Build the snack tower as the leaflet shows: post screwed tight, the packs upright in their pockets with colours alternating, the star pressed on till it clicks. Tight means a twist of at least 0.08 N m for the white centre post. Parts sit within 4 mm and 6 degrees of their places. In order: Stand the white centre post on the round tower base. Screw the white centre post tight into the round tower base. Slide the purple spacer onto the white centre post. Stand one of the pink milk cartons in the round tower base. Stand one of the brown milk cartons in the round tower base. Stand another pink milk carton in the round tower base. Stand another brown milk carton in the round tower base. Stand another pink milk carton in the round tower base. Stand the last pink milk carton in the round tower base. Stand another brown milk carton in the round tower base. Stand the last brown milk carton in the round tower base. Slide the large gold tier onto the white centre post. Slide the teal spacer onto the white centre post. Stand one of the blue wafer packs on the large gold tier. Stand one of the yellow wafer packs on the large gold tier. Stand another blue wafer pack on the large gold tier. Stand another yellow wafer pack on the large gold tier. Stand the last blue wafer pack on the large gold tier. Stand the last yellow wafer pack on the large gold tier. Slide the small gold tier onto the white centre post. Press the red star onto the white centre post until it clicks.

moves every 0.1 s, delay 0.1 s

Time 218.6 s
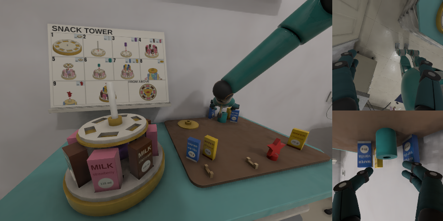C518 R579546396545550574415500552064t500459645i512540646m488540646e592462319 L405489222500600500582500557126t500575645i512426647m488426647e390448151 E465518

R499525500t500504500i500496500m500497500
R501522500i500497500m500497500
R500516500500499500500t500503500i500497500
R500510500t500503500i500497500m500497500
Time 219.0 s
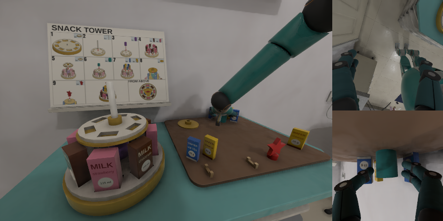C518 R579556396545550574415500552059t500462645i512538646m488538646e589469322 L405488222500600500582500557126t500575645i512426647m488426647e390448151 E465518

Rt500507500i500494500m500494500
Rt500500501i500499500m500499500
Rt500503500i500497500m500497500
Rt500505500i500495500m500490500
